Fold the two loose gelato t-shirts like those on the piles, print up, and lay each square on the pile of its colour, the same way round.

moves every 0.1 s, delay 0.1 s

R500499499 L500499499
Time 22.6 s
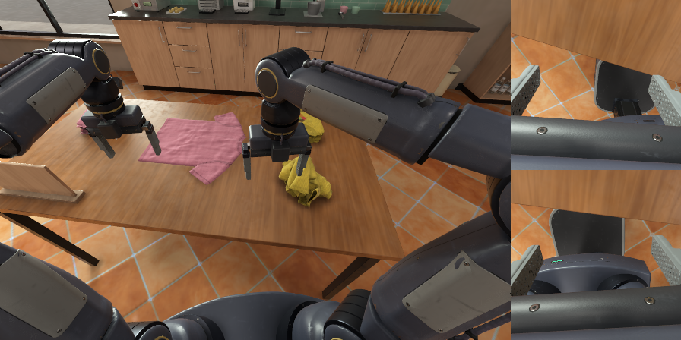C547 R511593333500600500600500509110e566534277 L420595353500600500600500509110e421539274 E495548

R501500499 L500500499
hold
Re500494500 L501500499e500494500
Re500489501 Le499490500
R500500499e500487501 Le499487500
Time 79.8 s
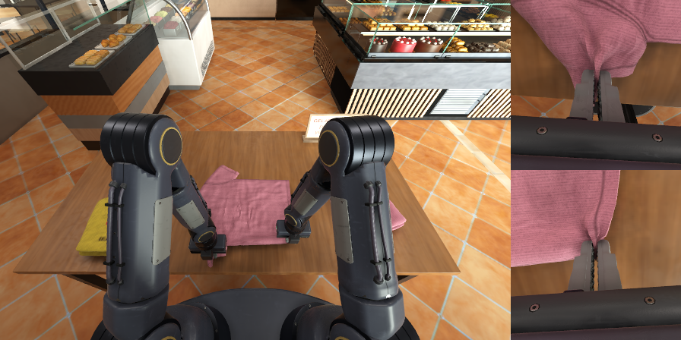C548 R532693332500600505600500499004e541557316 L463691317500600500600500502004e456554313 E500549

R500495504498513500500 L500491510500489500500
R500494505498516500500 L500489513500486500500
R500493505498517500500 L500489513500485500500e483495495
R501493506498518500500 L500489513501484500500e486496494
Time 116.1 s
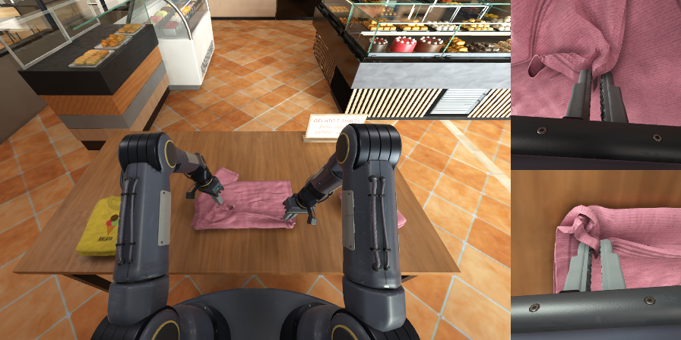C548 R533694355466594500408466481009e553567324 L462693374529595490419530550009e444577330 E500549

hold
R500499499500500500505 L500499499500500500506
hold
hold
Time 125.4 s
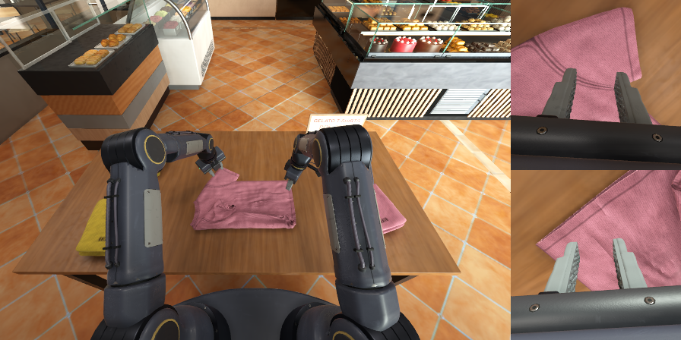C548 R538678386490599499451494413033e542569324 L457677406507596528578477558038e439573327 E500549

R501503519501484497500 L500502518509532510500
R502504519502484497500 L499503518509532510500
R502505519502485497500 L500503518509532510500
R502506519502485496500 L499504517509531509500
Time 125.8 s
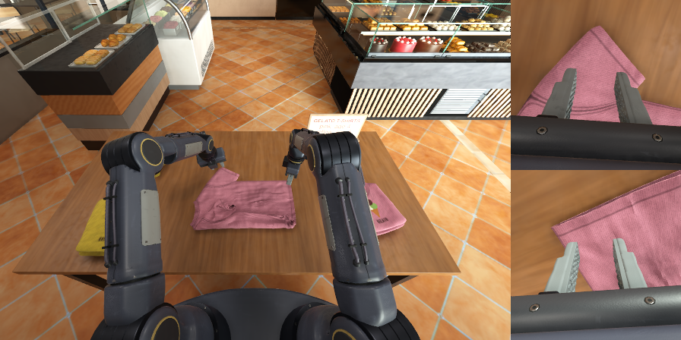C548 R538680396496600499475498403033e541579330 L457678415509592538599487507038e435580329 E500549

R501506517501486497500 L499504516509528508500
R502507515501487497500 L498505514508526508500
R502509512501490498500 L500508511506521505500
R502512510501491499500 L500511509504518502500
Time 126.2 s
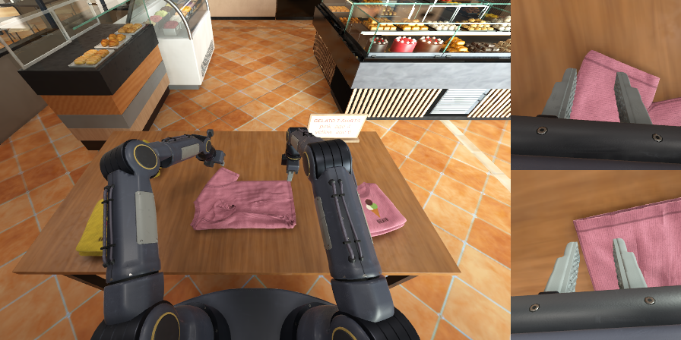C548 R539683402500600500491500400033e541585332 L457680420514589543596498473038e430585331 E500549

R502512507501493500500 L500512506503513500500
R502509505500495500500 L500509504502508500500
R501505502 L501505501502504500500
L500501500501502500500
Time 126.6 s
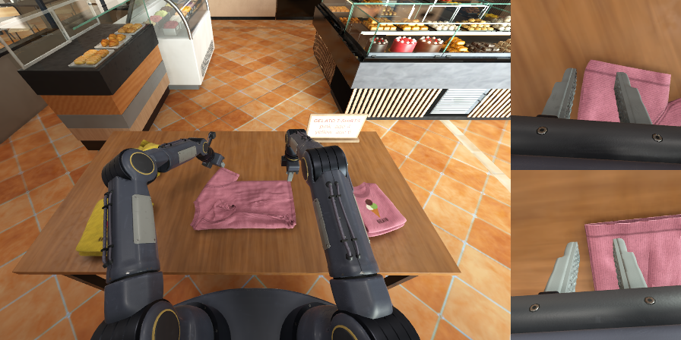C548 R540687405500600500500500400033e542592334 L457685423521588543590500457038e426594332 E500549

R500499498
hold
hold
R501501500 L501501500
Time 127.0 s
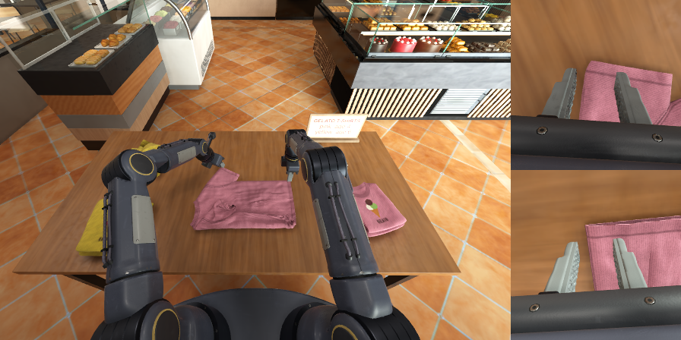C548 R540688405500600500500500400033e542593335 L457685423521588543590500456038e425595332 E500549

R501503500 L500504502500501500497
R500506500 L500508505499502501500
R500508501500500500497 L499510506499503501500
R500510501 L500512505499503501497
